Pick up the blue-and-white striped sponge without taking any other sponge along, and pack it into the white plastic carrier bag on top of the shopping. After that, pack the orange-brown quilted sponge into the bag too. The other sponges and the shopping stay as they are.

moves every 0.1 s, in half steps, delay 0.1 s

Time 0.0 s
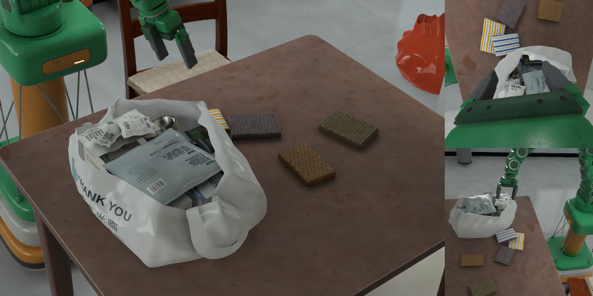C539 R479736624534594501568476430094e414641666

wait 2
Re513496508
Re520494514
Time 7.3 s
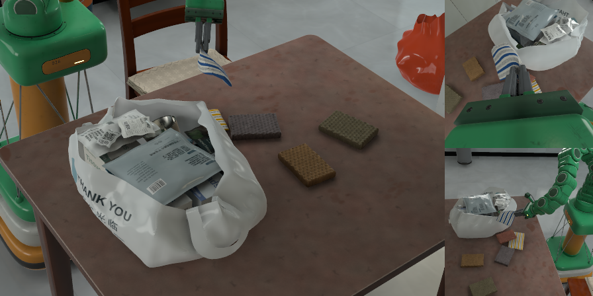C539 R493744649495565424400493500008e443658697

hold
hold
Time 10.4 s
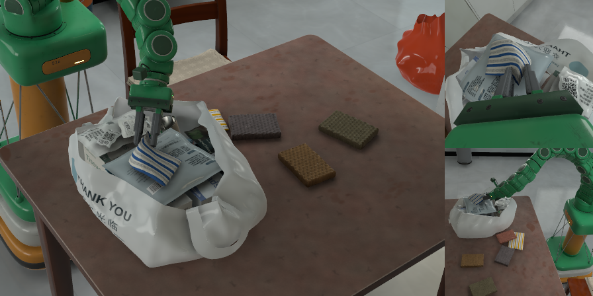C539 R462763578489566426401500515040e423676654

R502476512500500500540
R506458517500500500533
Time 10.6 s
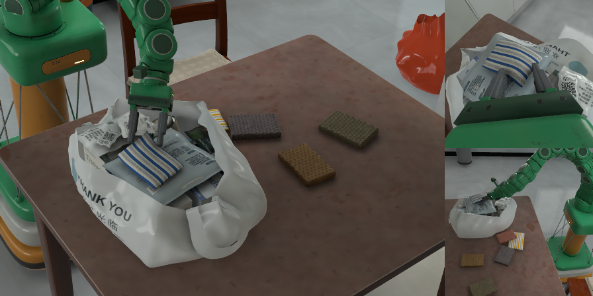C539 R462762579489566425401500515068e422675655

R519440526
R537432534
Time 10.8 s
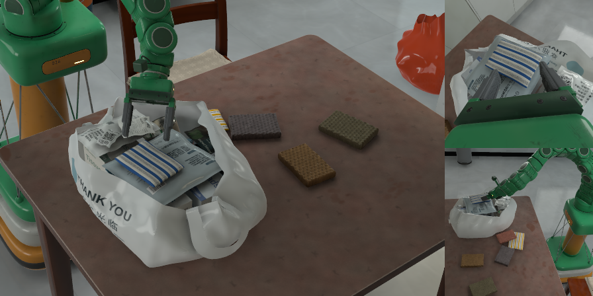C539 R462758580489566425401500514090e422673657

R561446534500492500500
R585466533500484500500
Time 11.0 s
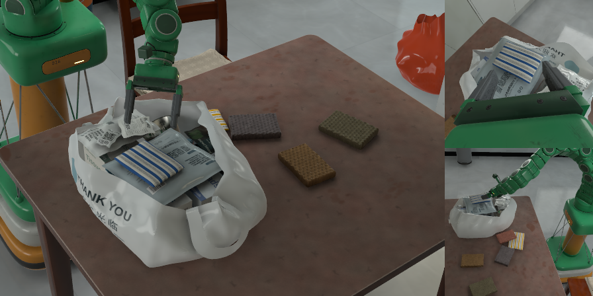C539 R468749585490566425401500514094e425667662

R597480534500480500500
R601482535500482498500
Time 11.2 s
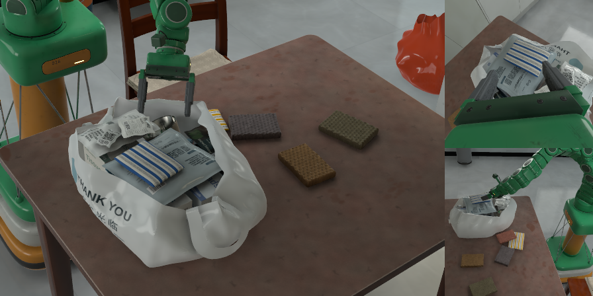C539 R478746589495566425400500507094e431666665

R603484535498482498500
R605490535498482500500
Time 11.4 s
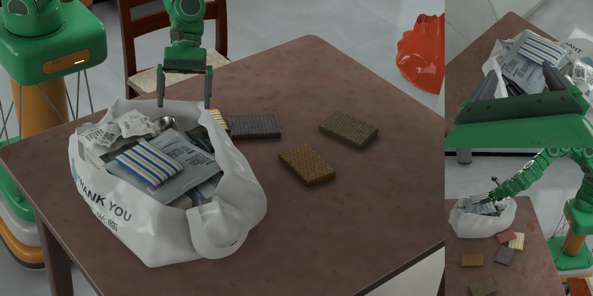C539 R489745593500566425400500500094e437666669

R607500534498482500500
R605512535500482498500
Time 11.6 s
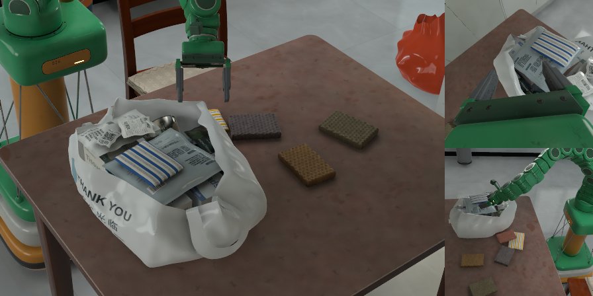C539 R500744597505566425400500494094e445667673

R601528535500480498500e570520529
R597538532498480498500
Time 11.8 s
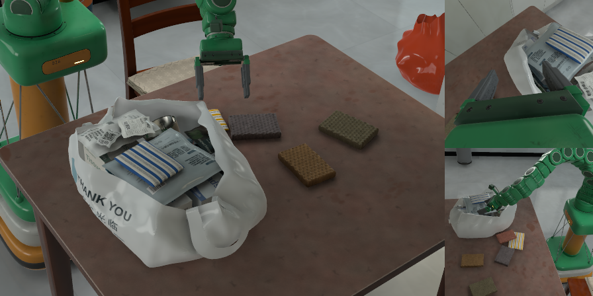C539 R512746601510566425401500487094e453669676

R593556530498478498500
R584568527500478498500
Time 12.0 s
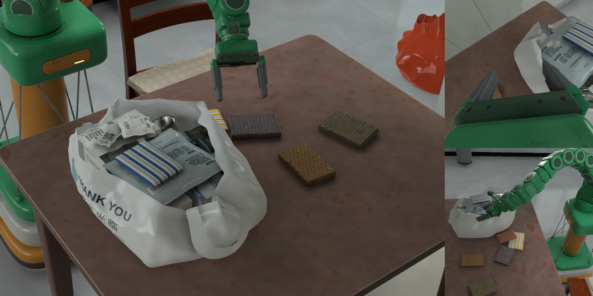C539 R522751604516565426402500480094e460673679

R576576524500480498500
R570584523500480500500
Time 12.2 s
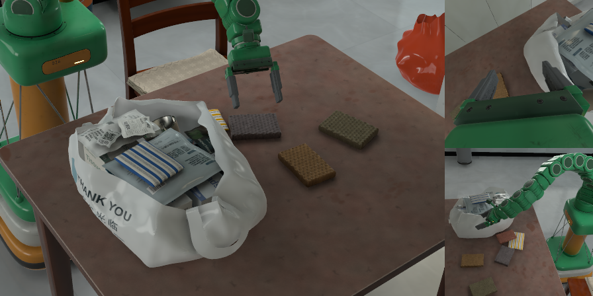C539 R531758607521565427404501472094e466679680

R568586523500480500500
R566590524500482498500
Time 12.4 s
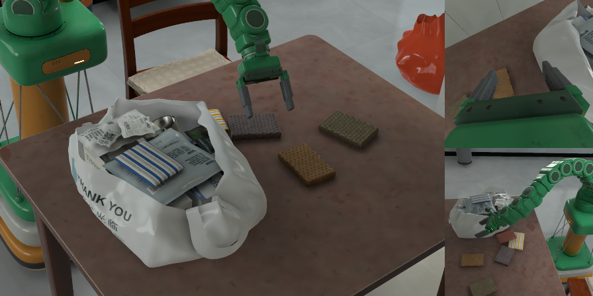C539 R538767610526565429406500466094e472686682

R565588522498482498500
R563584520498482498500
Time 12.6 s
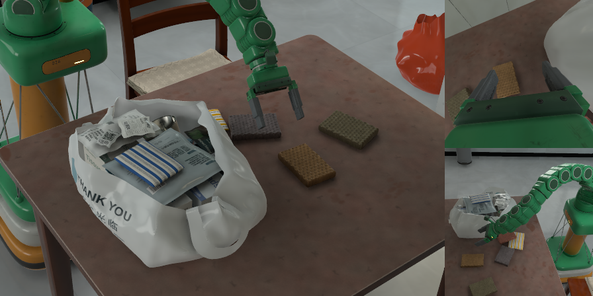C539 R546776613531565430408501460094e478694684

R555572517500484498500
R544560514500486498500
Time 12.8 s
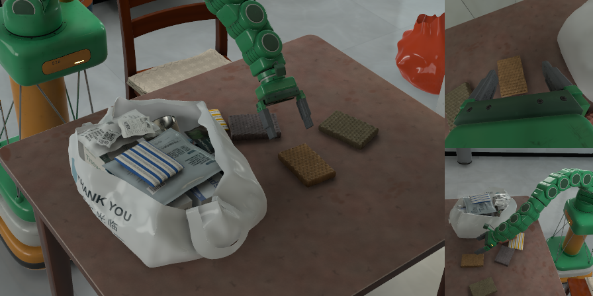C539 R553785615535564432411500454094e483701685

R525540509500492500500
R510518503
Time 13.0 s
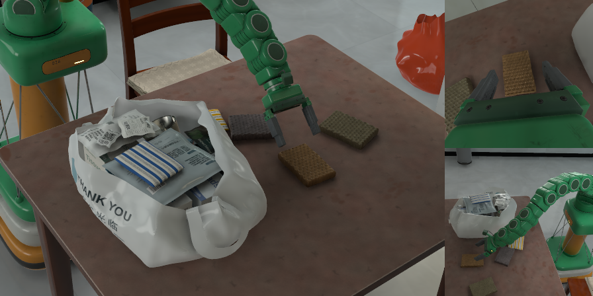C539 R557791617538564434413500450094e485705686

hold
hold
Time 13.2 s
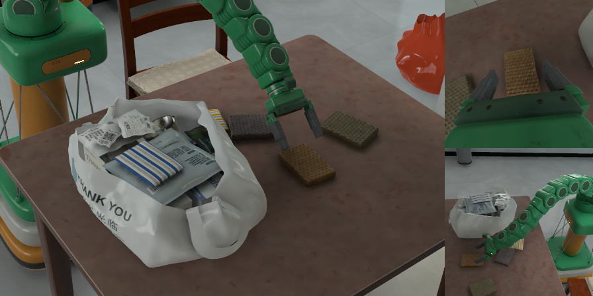C539 R558792617538564434413501450094e486705686

hold
R500500500
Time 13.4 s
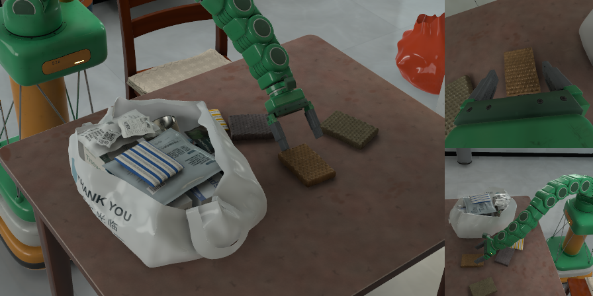C539 R557792617539564434413501450094e485705686

R502504498
R505518491
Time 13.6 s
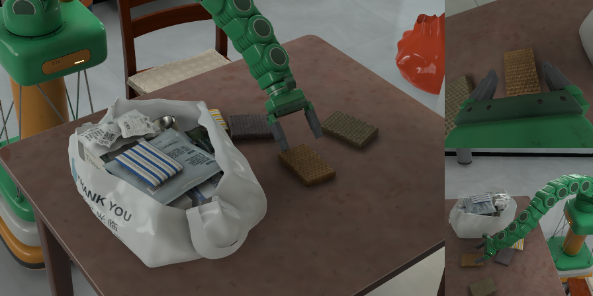C539 R558792617539564434413501450094e486706686

R508532487
R510540485
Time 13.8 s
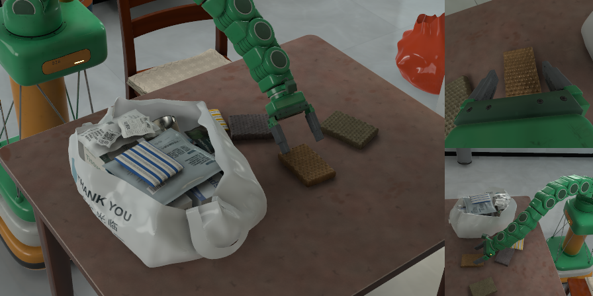C539 R559796615538565434413501450094e487709686

R508538487
R505534489
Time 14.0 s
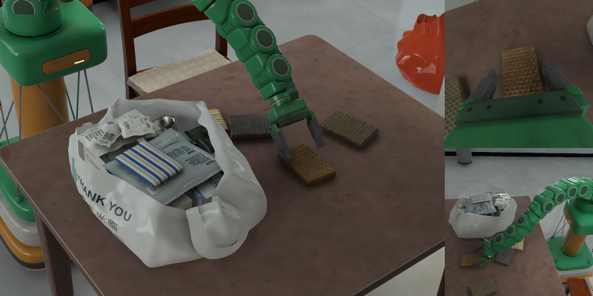C539 R560800614539564434413501450094e489713685

R501528494
R500516498
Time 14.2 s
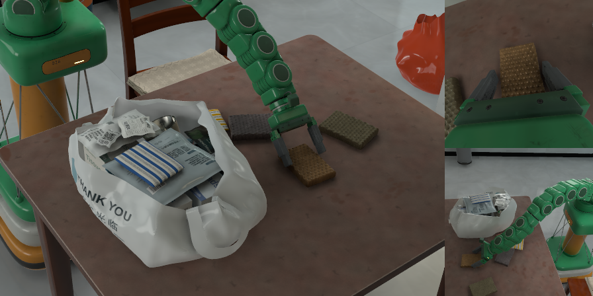C539 R560803613539564434413501450094e490716685

hold
hold
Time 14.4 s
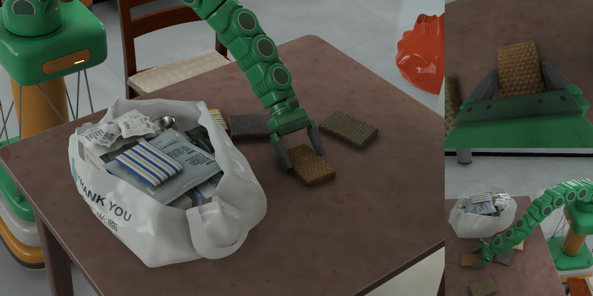C539 R560804613539564434413501450094e490717685

hold
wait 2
R500500500500500500464
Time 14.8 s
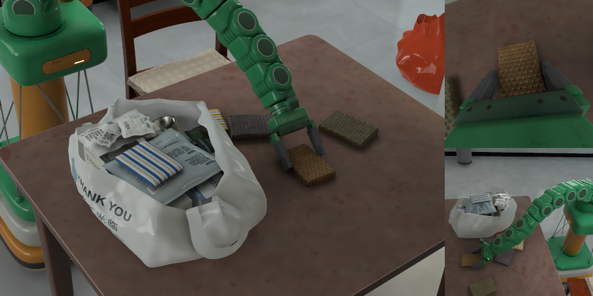C539 R560804613539564434413501450094e490717685

R500502498
hold
